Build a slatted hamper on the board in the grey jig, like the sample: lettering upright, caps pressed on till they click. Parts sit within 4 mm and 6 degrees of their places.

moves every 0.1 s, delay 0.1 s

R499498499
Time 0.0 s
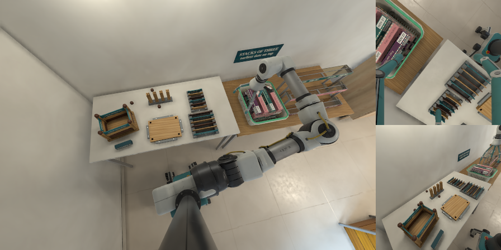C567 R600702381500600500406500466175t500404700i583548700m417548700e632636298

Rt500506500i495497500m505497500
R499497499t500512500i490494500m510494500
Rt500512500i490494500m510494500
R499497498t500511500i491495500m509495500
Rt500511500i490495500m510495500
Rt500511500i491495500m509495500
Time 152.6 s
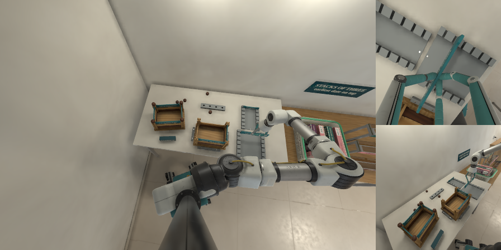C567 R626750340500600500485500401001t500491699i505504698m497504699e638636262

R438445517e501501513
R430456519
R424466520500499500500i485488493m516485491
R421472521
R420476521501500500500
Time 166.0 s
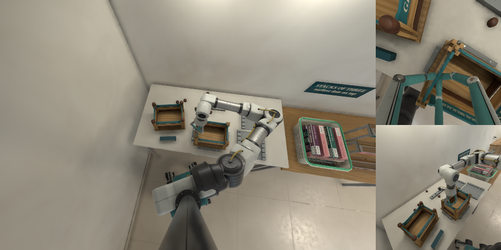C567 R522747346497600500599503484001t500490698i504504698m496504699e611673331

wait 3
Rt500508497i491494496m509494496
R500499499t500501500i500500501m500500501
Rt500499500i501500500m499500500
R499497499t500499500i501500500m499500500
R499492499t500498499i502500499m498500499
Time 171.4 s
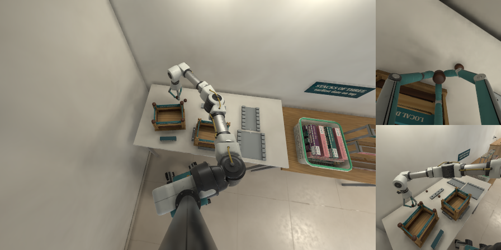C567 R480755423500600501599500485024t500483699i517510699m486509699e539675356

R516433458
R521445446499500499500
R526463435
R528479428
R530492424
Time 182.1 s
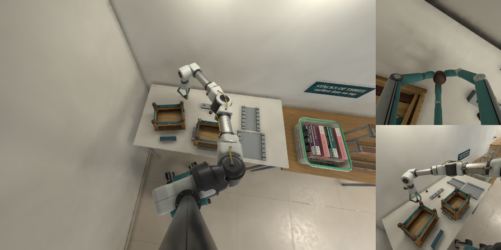C567 R497759427501600500599500485023t500484699i518510699m485508699e552676356

R525468441499500499500
R528475433
R530477428
R530478426
R530479425498500499500
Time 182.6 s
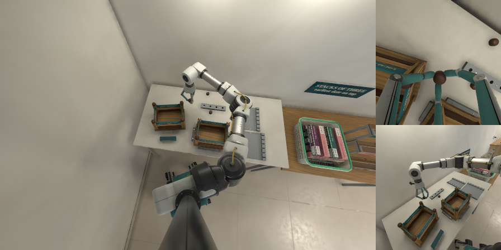C567 R507744404501600501599499485023t500484699i518510699m485508699e578673351

R530480425
R529481428
R528484432499500499500
R522489445m514494495
R515493459
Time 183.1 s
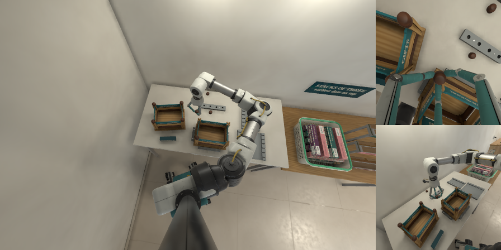C567 R521736373502600501599498485023t500484699i518510699m485508699e603669339

R508497476
hold
hold
hold
R499499499499500500500
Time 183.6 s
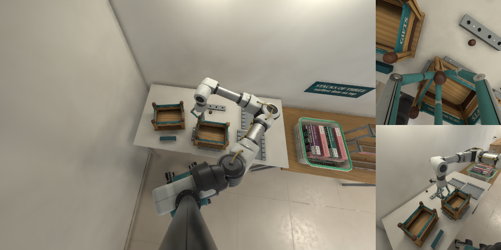C567 R524735365503600500599497485023t500485699i518510699m485509699e606668336

hold
hold
hold
R498505498
R497511499
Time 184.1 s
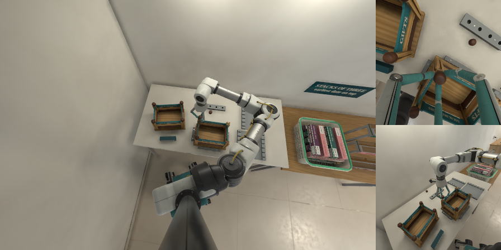C567 R524735365503600499599497485023t500485699i518510699m485509699e605668336

R497513499
R498511499
R499508499500500500500
R499506498
R499505499
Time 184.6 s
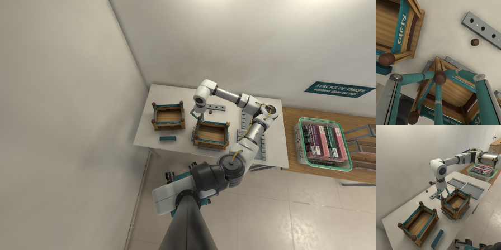C567 R523740365503600499599497485023t500485699i518510699m485509699e605670336

R499504499
hold
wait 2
Rt500507498i489494496m511495496
R499498499t500502499i496498499m504498499
Rt500499500i501500500m499500500
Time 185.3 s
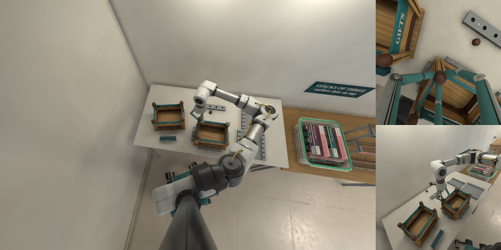C567 R523741365503600499599497485023t500484699i518511699m485509699e605671336

R499496498t500499500i501500500m499501500
R499486498t500498500i501501500m499501500
R501477498t500498500i502501500m498501500
R509478498t500493500i505503500m495503500
R517487496t500490500i507504500m492504500
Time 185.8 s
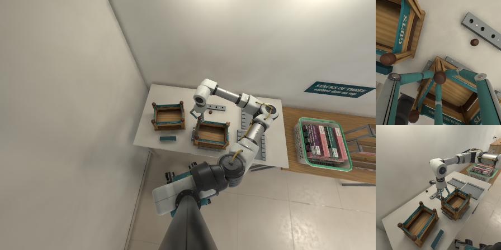C567 R523737365502600499599497485030t500481699i521512700m482511699e605670336

R522496496i504502500
R520500496
R513504497t500498501m499501500
R506507498
R501510498
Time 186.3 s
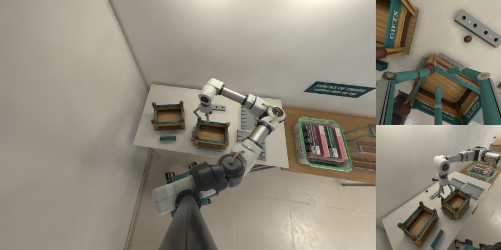C567 R531736364502600499599498485046t500471700i526515700m475514699e611667332

R500511498
R500513498
R501513499
hold
R502510499t500495502
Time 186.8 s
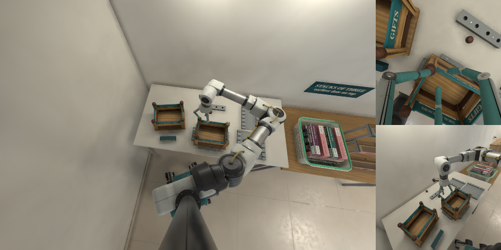C567 R531738365500600500599500485044t500474698i526515700m475515699e612668332

R502502498t500494503
R502494498t500494503
R502492498t500494503
hold
Rt500499500
